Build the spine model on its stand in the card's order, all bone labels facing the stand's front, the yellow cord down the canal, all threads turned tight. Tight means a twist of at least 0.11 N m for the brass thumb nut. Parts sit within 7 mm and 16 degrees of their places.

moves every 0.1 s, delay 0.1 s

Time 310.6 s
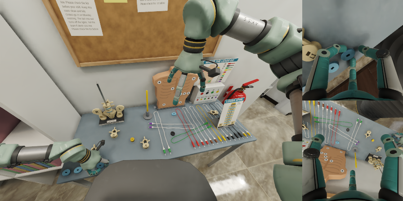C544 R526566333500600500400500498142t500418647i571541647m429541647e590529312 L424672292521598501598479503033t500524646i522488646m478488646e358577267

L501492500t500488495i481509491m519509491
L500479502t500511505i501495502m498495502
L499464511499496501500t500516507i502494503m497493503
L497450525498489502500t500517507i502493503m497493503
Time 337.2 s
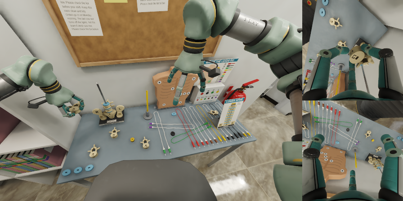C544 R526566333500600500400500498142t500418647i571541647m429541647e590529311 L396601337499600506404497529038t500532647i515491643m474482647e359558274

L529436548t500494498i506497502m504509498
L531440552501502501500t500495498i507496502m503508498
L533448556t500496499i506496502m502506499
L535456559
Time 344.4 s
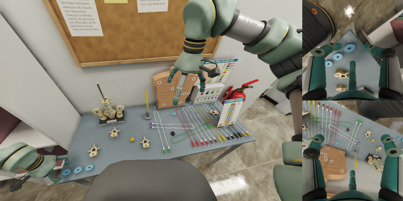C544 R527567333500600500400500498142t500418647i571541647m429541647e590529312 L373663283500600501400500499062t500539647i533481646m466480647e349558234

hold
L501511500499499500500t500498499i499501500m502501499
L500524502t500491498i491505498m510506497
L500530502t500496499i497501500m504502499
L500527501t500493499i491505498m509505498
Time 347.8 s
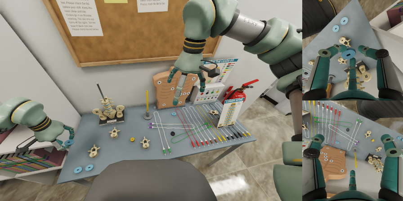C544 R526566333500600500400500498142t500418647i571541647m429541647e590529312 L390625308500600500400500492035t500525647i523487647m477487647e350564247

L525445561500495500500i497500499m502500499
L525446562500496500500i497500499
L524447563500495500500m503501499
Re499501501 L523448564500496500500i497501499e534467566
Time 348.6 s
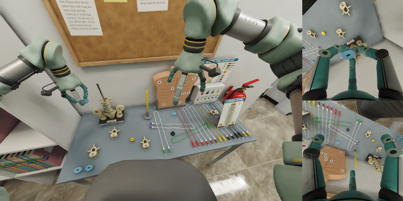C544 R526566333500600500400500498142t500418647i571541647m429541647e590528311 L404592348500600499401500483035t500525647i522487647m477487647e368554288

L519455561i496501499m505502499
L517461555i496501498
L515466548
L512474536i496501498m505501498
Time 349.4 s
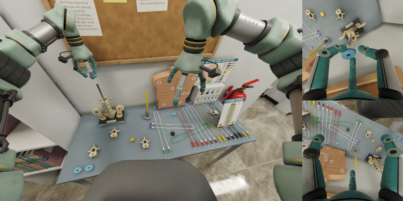C544 R526566332500600500400500498142t500418647i571541647m429541647e590529311 L412574375500600499402500480034t500525647i522488647m478488647e395534309

hold
Li494501498
Lm505500498
L502501498
L502512497500499501500
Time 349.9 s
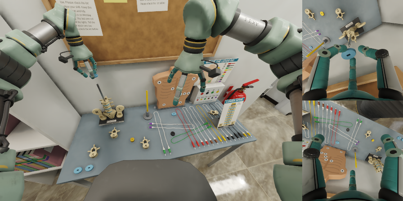C544 R526566332500600500400500498142t500418647i571541647m429541647e590529311 L412574376500600500402500480034t500525647i522488647m478488647e396535309

L501524497500498502500m506500499
L500529497
L500527498
L501522498i494501498
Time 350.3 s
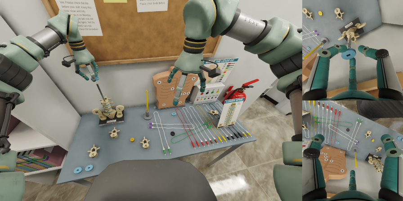C544 R526566332500600500400500498142t500418647i571541647m429541647e590529311 L412580375499600500402499479034t500525647i522488646m478487647e394539309

L501520498500500499500i493501498
L501517498501500496500
L500516498502500492500
L498512498504500486500m507501498
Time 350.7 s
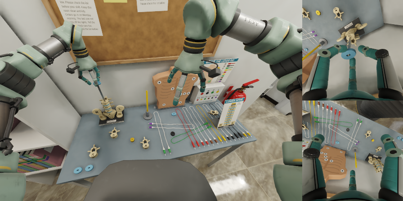C544 R526566332500600500400500498142t500418647i571541647m429541647e590529311 L412587375499600500402499478034t500525647i522488646m478487647e392544309

L497510498505500480500m507501498
L497507498505500477500i493500499
L497507498506500475500
L498506498506500475500
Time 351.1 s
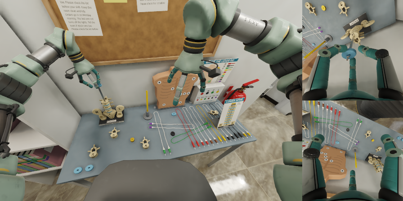C544 R526566332500600500400500498142t500418647i571541647m429541647e590529311 L412591375517598504404518479033t500525647i522488647m478488647e386551306

L498506498506499476500
L499505498504499480500i492500498
L500505498503500487500
L501509498501500496500
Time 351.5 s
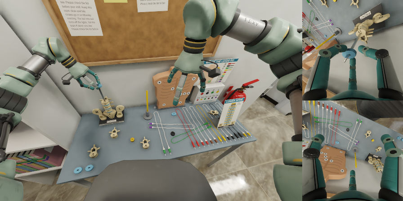C544 R526566332500600500400500498142t500418647i571541647m429541647e590529311 L412593375542590510412543480033t500525647i522488647m479488647e380559302

L502516499500500504500m507500498
L503531499499500507500i492500497
L503545499499500507500
L502559498
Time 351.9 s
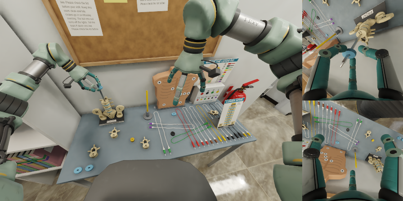C544 R526566332500600500400500498142t500418647i571541647m429541647e590529311 L412597375543590510413544480033t500525647i522488647m479488647e380562301

L502564498m507500497
L501557498
L502543498500500500500
L501524498
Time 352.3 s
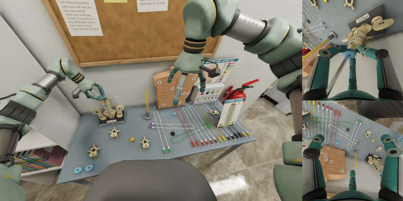C544 R526566332500600500400500498142t500418647i571541647m429541647e590529311 L412617375540591509411541480033t500525647i522488647m478488646e380572300

L501511498
Lm508500498
L501500499i492500497
hold
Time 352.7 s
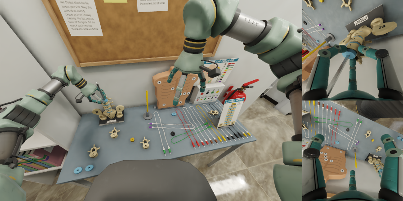C544 R526566332500600500400500498142t500418647i571541647m429541647e590529311 L412623375540591509411541480034t500525647i521487646m478488646e380575299

hold
Lt500508500i500496499m500496499
Lt500515500i508492499m492492500
Li510491499m490491500
Li511493500m489492500
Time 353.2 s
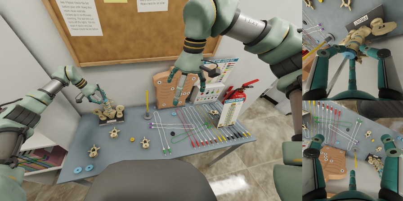C544 R526566332500600500400500498142t500418647i571541647m429541647e590529311 L412623375540591509411541480042t500532647i523484646m477485646e380575299

Li507498501m493498500
Li504501501m496501500
Li502502501
hold
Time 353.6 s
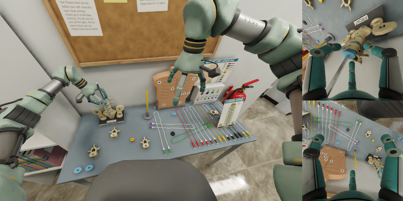C544 R526566332500600500400500498142t500418647i571541647m429541647e590529311 L412623375540591509411541480063t500540647i534479646m466479646e380575299

L494494497
L483487494
L477483482499500504500e487493488
L480485462498500510500
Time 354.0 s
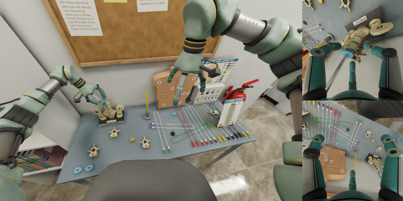C544 R526566332500600500400500498142t500418647i571541647m429541647e590529311 L409621375540591509411541480063t500540647i534480647m466480646e380575299

L492493444497505518500
L507507434498515526500
L520522434499527529500
L529536443500539527500
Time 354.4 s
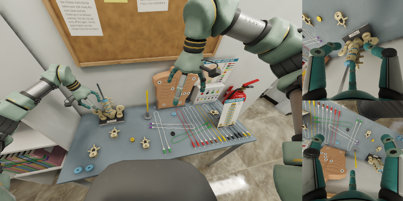C544 R526566332500600500400500498142t500418647i571541647m429541647e590529311 L406621359522597505403522487063t500540647i534480647m466480646e371573290

L533549453499541521500
L535560462499535512500
L537567468499524506500
L539571471
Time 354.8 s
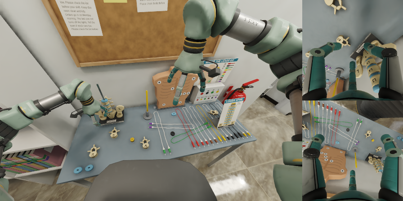C544 R526566333500600500400500499142t500418647i571541647m429541647e590529311 L415636344500600501404500527063t500540647i534480647m466480646e370575288

L539566474500506500500
L536556478
L529539484
L519522490
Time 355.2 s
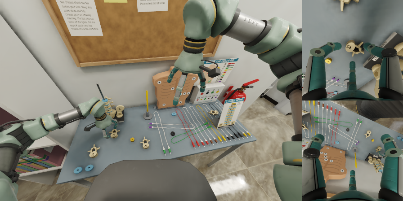C544 R526566333500600500400500498142t500418647i571541647m429541647e590529311 L427657336500600500406500534063t500540647i534480647m466480646e375588289

hold
hold
hold
hold
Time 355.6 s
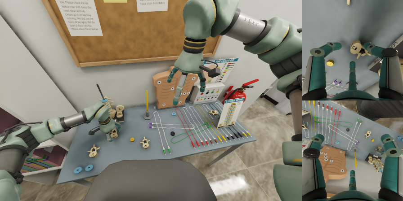C544 R526566333500600500400500498142t500418647i571541647m429541647e590529311 L430661335500600500406500534063t500540647i534480647m466480646e377592289

L500511500
L500523501
L500527501
L500523500
L501516498500500500500
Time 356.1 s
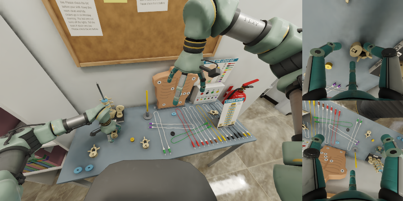C544 R526566333500600500400500498142t500418647i571541647m429541647e590529311 L430667335500600500406500534063t500540647i534480647m466480646e378595289

L501511495
L501506495
L501502496
hold
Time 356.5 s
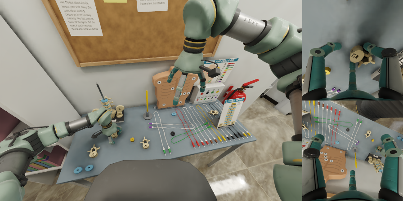C544 R526566333500600500400500498142t500418647i571541647m429541647e590529311 L430671334500600500406500534063t500540647i534480647m466480646e379597288

hold
hold
Lt500495500i496502500m503502501
Lt500494500i491505500m509505501
Lt500494500
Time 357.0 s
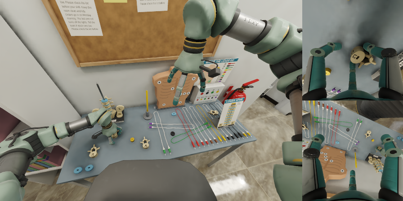C544 R526566333500600500400500498142t500418647i571541647m429541647e590529311 L430672334500600500406500534060t500537647i533481647m467481647e379598288

Lt500494500i496503500m505503500
Lt500495499i496503499m505503498
Lt500486495i485509494m516511493
L500497499t500479491i476514487m526517486
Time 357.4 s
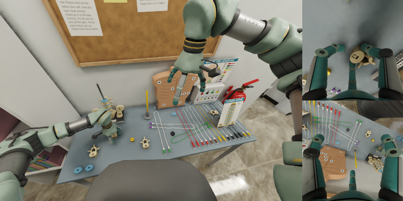C544 R526566333500600500400500498142t500418647i571541647m429541647e590529311 L430672334500600500406500534046t500533647i526486646m473483647e379598288

L500485499i480511490m523517488
L500469499t500481493i490505495m517520490
L500448500t500485495i498501500m511520493
L500431502501500500500t500487496i500499502m509519495
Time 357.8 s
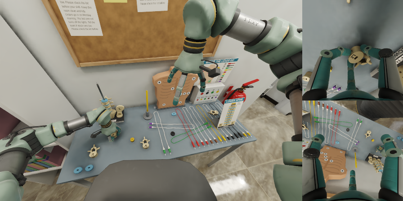C544 R526566333500600500400500498142t500418647i571541647m429541647e590529311 L430667334500600500406500534032t500530646i512494640m479480645e378596288

L500420502t500488497i502498502m507518495
L500414502502500500500t500490497i503497502m505517496
L500413502502500501500t500491498i504498502m504514497
L499413502503499501500t500493498i506497502m502511498
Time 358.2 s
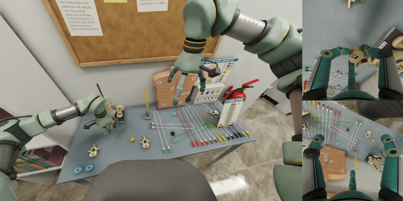C544 R526566333500600500400500498142t500418647i571541647m429541647e590529311 L430643335500600502406499534035t500532647i514491642m476483646e374584290

L499413503i506497502m503509498
L499413504503499501500t500494498i505497502m503507498
L498413507t500493498i503499501m505508498
L496414511502500501500t500491497i498501499m508510496
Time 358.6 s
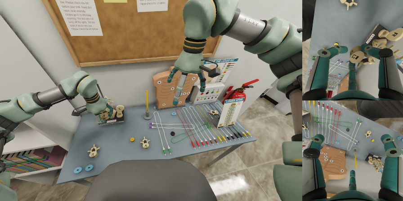C544 R526566333500600500400500498142t500418647i571541647m429541647e590529311 L429615337499600505406497533041t500532647i520488645m473483647e373569293

L493416519502500500500t500490497i495503498m511512495
L491420527502499500500
L487427539t500489497i496502499m511512495
L483435549i499501500
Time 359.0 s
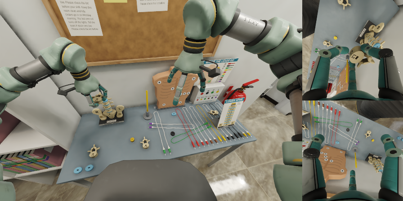C544 R526566333500600500400500498142t500418647i571541647m429541647e590529311 L427590343499600507406497533038t500532647i516491643m474483647e374553296

L479448559t500490497i501500500m509511496
L476461564t500492498i503499501m507511497
L477475560t500493498i504498501m505510497
L480486551t500494499i504498502m504509498
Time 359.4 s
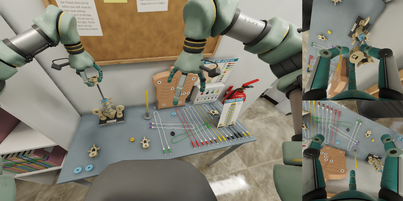C544 R526566333500600500400500498142t500418647i571541647m429541647e590529311 L420574362499600507405497532038t500531647i517491643m474483647e382538301

L487493533i503498501
Lt500493498i501499501m505509498
Lt500493498
Lt500494498i501499500m505507498
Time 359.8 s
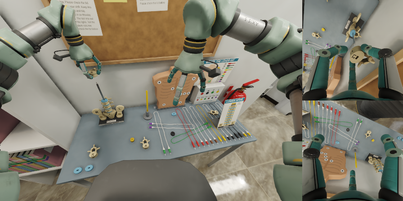C544 R526566332500600500400500498142t500418647i571541647m429541647e590529311 L416571372499600507405497532041t500532647i520489645m473484647e390534305

hold
hold
hold
Lt500492498i498501500m508509497
L502499499i497502499m509510496
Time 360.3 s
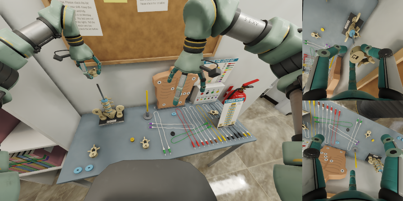C544 R526566332500600500400500498142t500418647i571541647m429541647e590529311 L416572373499600508405496532042t500532647i521488645m473483647e390534306

hold
L501499498m508509496
L501499498t500493498i501499500m507508497
Li502499501m505508498
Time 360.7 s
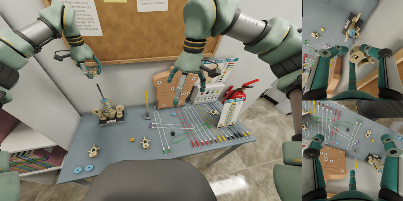C544 R526566332500600500400500498142t500418647i571541647m429541647e590529311 L416572373499600508405496532040t500532647i518490644m474483647e391534306

Lt500494498
hold
L500506498500499500500
L500520498500498500500
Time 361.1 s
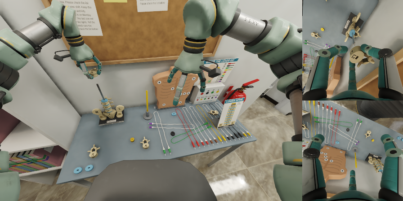C544 R526566332500600500400500498142t500418647i571541647m429541647e590529311 L416572373499600508405496532041t500532647i520489645m473483647e390534306

L500529498499498500500
L500531499t500493498m506509497
L500526499
L501521499
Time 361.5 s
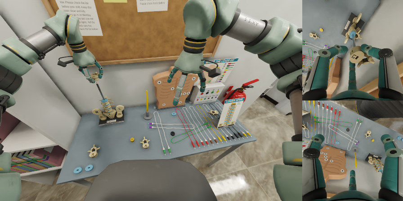C544 R526566332500600500400500498142t500418647i571541647m429541647e590529311 L416579373498600507405497530041t500532647i520489645m473483647e389539306

L501522498501500500500
L501526498503500501500
L500532497508500502500
L501535497515500503500
